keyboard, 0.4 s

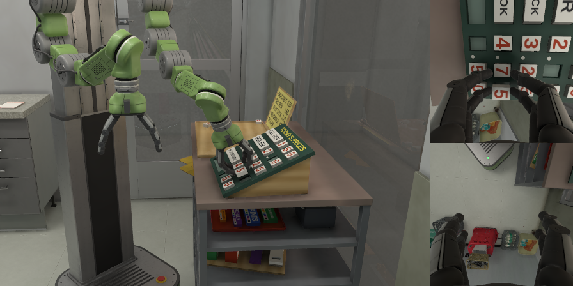R -220 355 1020, 0 100 0, 99 0 16, 126, tips 18 -74 147, 18 74 147, -18 74 147, -18 -74 147. L 78 479 1197, 35 92 20, 92 -38 12, 30, tips 18 23 147, 18 -23 146, -18 -24 147, -18 23 147. Base. Camera 565, 0 32 95, 100 -1 0

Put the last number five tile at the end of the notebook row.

L> d3 f8 s2 l2 x1
